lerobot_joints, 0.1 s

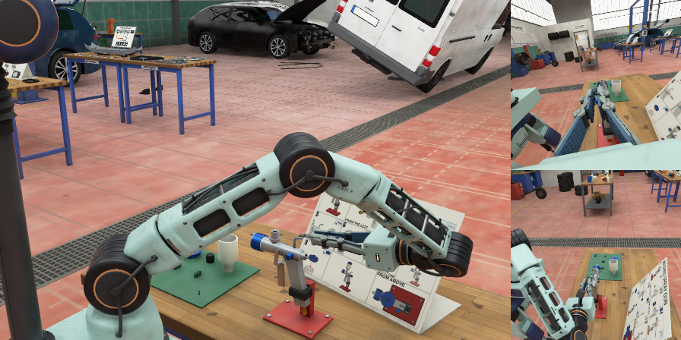R joints 46 54 4 75 49 116 32, 458 -143 243, -3 99 -15, 99 5 12, 8. Torso joints 388. Base. Camera -471 -679 743, 75 58 -31, 61 -79 0
{"j1.pos": 46.2, "j2.pos": 54.3, "j3.pos": 3.7, "j4.pos": 74.9, "j5.pos": 49.3, "j6.pos": 115.6, "j7.pos": 31.7, "grip.pos": 6, "t1.pos": 387.6, "forward.pos": 0.0, "left.pos": 0.0, "turn_left.pos": 0.0}

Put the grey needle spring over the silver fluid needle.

{"j1.pos": 54.3, "j2.pos": 64.9, "j3.pos": 15.2, "j4.pos": 68.4, "j5.pos": 44.8, "j6.pos": 114.7, "j7.pos": 41.1, "grip.pos": 0, "t1.pos": 387.7, "forward.pos": 0.0, "left.pos": 0.0, "turn_left.pos": 0.0}
